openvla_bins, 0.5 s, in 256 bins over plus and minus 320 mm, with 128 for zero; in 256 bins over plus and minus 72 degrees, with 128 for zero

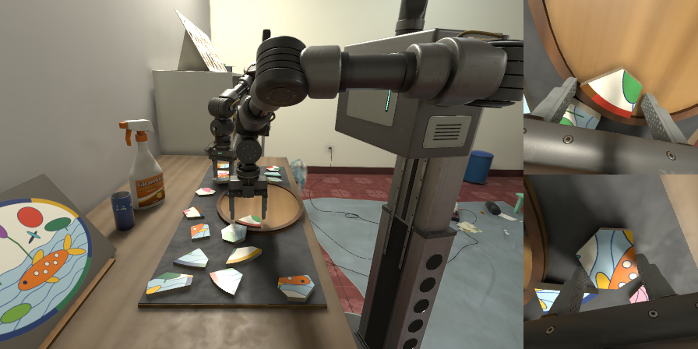R -166 5 1163, -3 94 34, -94 -14 31, 62. L -42 123 826, -2 94 34, 100 0 7, 83. Camera 449, 2 -94 -34

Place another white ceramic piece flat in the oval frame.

145 125 110 126 181 147 126 124 130 101 128 107 121 157
